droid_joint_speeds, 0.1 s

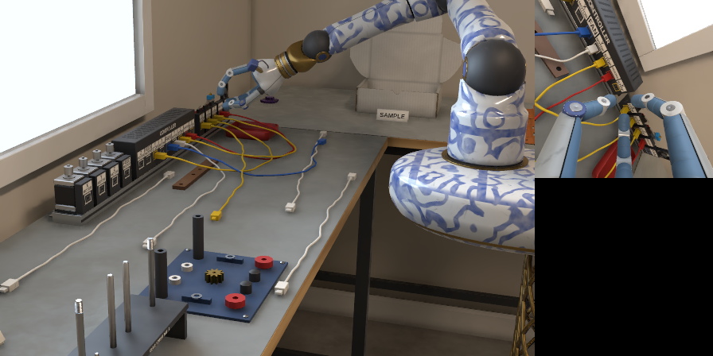R joints 79 67 66 101 -108 7 100, 659 -251 133, 84 10 -53, 37 -81 44, 26, tips 0 -21 147, 18 10 146, -18 11 146. Torso joints 583. Base. Camera 70 1492 527, 26 -92 -31, -96 -27 2

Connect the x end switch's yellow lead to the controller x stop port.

[-0.72, -0.21, -0.65, -0.06, -0.73, -0.82, 0.50, 0.82, 0.000, 0.000, 0.000, 0.000, 0.000, 0.000, 0.000, 0.000, 0.000, -0.003, 0.000, 0.000, 0.00]
